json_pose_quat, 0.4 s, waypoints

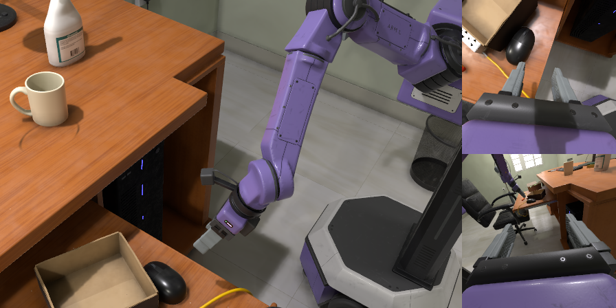R 411 -78 861, 9 99 -7, 99 -9 -4, 94. L 308 716 747, 43 19 -88, 15 -98 -14, 50. Camera -2 1280 1535, 34 -67 -66, -84 -53 10
{"right": {"position": [0.411, -0.078, 0.861], "rotation": [0.471, -0.550, -0.482, -0.493], "gripper": 0.094}, "left": {"position": [0.308, 0.716, 0.747], "rotation": [0.085, -0.969, -0.057, -0.226], "gripper": 0.050}}

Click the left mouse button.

{"right": {"rotation": [0.472, -0.550, -0.482, -0.493]}, "left": {"position": [0.377, 0.766, 0.697], "rotation": [0.088, -0.967, -0.004, -0.240]}}
